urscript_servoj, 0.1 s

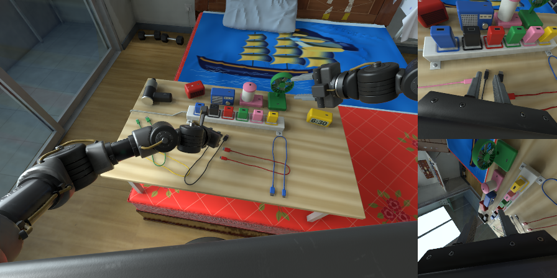R joints 57 70 -61 116 -40 -15 3, 573 -327 1007, 65 44 -62, -57 -27 -78, 47. L joints 49 12 -80 88 -24 -51 77, 567 -68 808, 57 -41 -71, -59 -81 0, 25. Torso joints 765. Base. Head -5 57. Camera 120 -6 1448, 55 -5 -84, -9 -100 0
servoj([0.9992, 1.2135, -1.0688, 2.0289, -0.6984, -0.2579, 0.0549]) # right
rq_move(145) # right
servoj([0.8479, 0.2026, -1.3924, 1.5369, -0.4136, -0.8901, 1.3489]) # left
rq_move(196) # left
set_torso([0.765])
set_base([0.000, 0.000, 0.0000])
set_head([-0.0915, 0.9910])

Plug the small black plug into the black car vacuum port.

servoj([0.8461, 0.1816, -1.4200, 1.4694, -0.3604, -0.8481, 1.3159]) # left
rq_move(195) # left
set_base([0.000, 0.000, 0.0002])
